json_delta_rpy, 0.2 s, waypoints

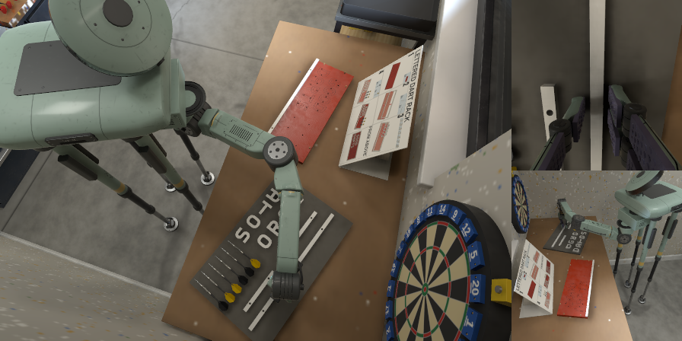R 462 -583 31, 0 0 -100, 71 -71 0, 24. Base. Camera 406 -584 1096, 2 37 -93, 99 -11 -3

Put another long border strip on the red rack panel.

{"arm": {"position": {"x": 0.0, "y": 0.0, "z": 0.2}, "grip": 0.06}}
